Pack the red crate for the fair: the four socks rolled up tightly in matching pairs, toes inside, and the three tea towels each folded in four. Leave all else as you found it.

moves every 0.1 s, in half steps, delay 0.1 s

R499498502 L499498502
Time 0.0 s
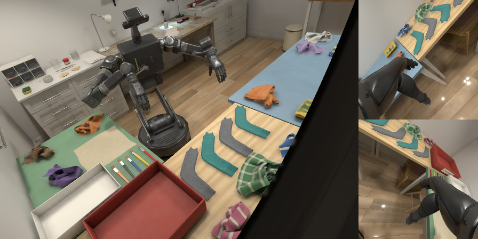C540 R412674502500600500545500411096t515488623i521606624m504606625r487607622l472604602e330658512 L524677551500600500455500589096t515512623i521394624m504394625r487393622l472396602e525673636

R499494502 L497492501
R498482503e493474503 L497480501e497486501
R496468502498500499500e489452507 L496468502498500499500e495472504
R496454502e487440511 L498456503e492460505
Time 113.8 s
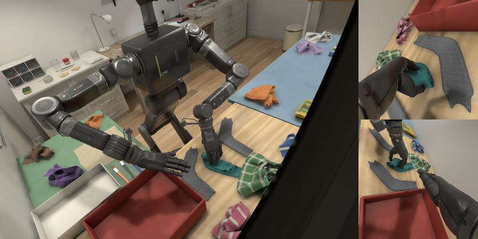C540 R450667368506600500600494506028t556604574i526641600m504653602r483645597l460623585e357598397 L497699408499600507481493598034t515478624i521429625m504428625r487428622l473426609e547642488

L500500500500500500500
hold
hold
hold
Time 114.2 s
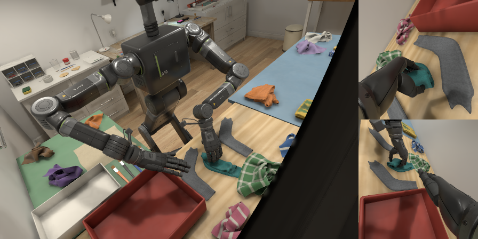C540 R450667367506600500600494506028t556604574i526641600m504653602r483645597l460623585e357598397 L497699408499600506481494598034t515478624i521428625m504428625r487428622l473426609e547642488

L499496502493506500500t500503500i500498500m500498500r500498500l500498500
L498494499488512500500r500497500
L498494499487516499500t500504500i500496500m500496500r500496500l500496500
L497496501485516498500t501502500i500498500m500498500r500498500l500498500
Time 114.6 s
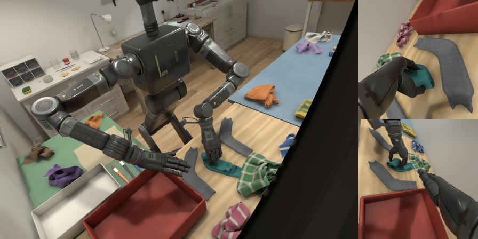C540 R450667367506600500600494506028t556604574i526641600m504653602r483645597l460623585e357598397 L496699408499600501487499599038t514480624i521426625m504427625r487426622l473424609e548642490

L497496501485516498500t501504500i500496500m500496500r500496500l500496500
L496496500484514500500t500502500i500498500m500498500r500498500l500498500
L499494502477508500500t500504500i500497500m500496500r500496500l500497500
L500492507471504499500t500502500m500498500r500498500
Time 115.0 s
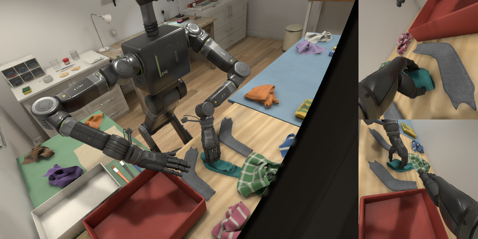C540 R450667367506600500600494506028t556604574i526641600m504653602r483645597l460623585e357598397 L496698407500599489497511599045t515483624i521423625m504423626r487422622l473420609e550643493

L502488508468502499500t500503500i500497500m500497500r500497500l500497500
L499488509465500500500
L499490509465498500500t500503500i500497500m500498500r500498500l500497500
L499494509467500501500t500499500i500501500m500501500r500501500l500501500e489534549
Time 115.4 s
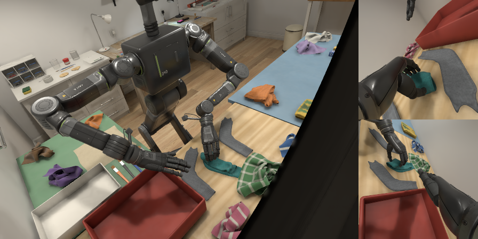C540 R450667368506600500600494506028t556604574i526641600m504653602r483645597l460623585e357598397 L496696407501594465499535594051t515486624i521420625m504420626r487419622l472417609e550649503

L501496510477500500500t500499500i500501500r500501500l500501500
R502498501 L503500511487500499500t500497500i500503500m500503500r500503500l500502500
L501502510491500499500t500496500i500501500m500501500r500506500l500506500
L501502510t500492499i500504499m500502499
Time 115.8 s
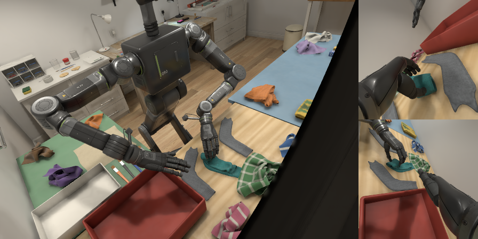C540 R450667368506600500600494506028t556604574i526641600m504653602r483645597l460623585e357598397 L495695409501588452499548588049t515485624i521421625m504421626r487421622l472418609e548655511

L501504505509500501500t500498500i500501500m500501500r500502500l500503500
L502504501522500502500t500501500i500501500r500498500l500498500
L501504498528500500500
L501506498529500501500
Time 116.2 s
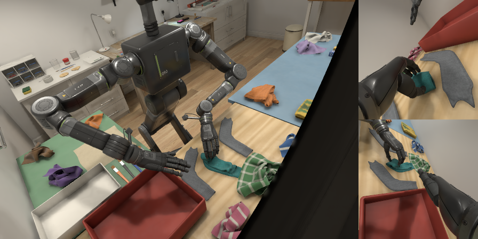C540 R450667368506600500600494506028t556604574i526641600m504653602r483645597l460623585e357598397 L495696410500591460499540591044t515482624i521423625m504423625r487424622l472422609e549654510

L500506500531500500500
L502504501528500500500t500501500i500499500m500499500r500499500l500499500
L501504503509500501500
L501506505491500499500t500502500r500498500l500498500
